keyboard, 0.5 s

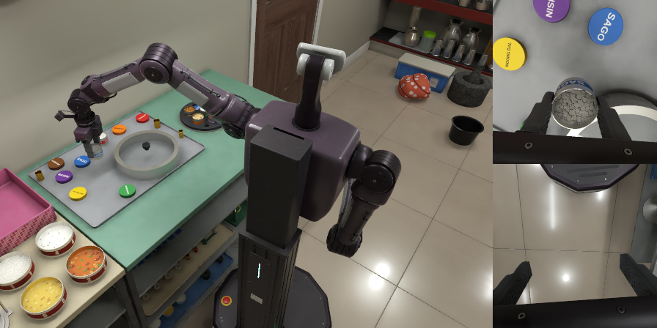R 425 1119 1096, 0 100 0, -86 0 51, 110. L -529 927 1087, -1 100 0, 13 0 99, 51. Base. Camera 1851, 2 67 74, 100 -3 0

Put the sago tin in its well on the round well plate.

L> d70 r11 w97 e9 x7
